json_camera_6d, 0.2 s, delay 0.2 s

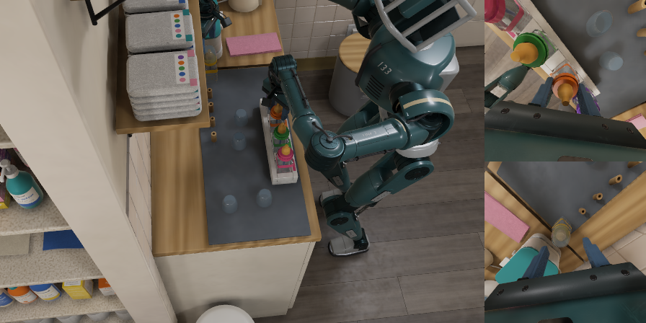R -116 -395 1653, -1 52 85, -40 78 -48, 66. L 114 -161 1600, -1 52 85, -69 -62 37, 46. Base. Camera 2290, 1 -52 -85
{"right": {"position": [-0.116, -0.395, 1.653], "rotation": [0.914, 0.351, -0.202, -0.405, 0.779, -0.479], "gripper": 0.066}, "left": {"position": [0.114, -0.161, 1.600], "rotation": [-0.726, 0.581, -0.367, -0.687, -0.624, 0.372], "gripper": 0.046}, "base": [0.000, 0.000, 0.000]}

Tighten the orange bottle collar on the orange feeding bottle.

{"right": {"position": [-0.116, -0.395, 1.653], "rotation": [0.914, 0.351, -0.201, -0.405, 0.779, -0.479], "gripper": 0.066}, "left": {"position": [0.115, -0.160, 1.600], "rotation": [-0.997, -0.071, 0.037, 0.080, -0.844, 0.530], "gripper": 0.038}, "base": [0.000, 0.000, 0.000]}
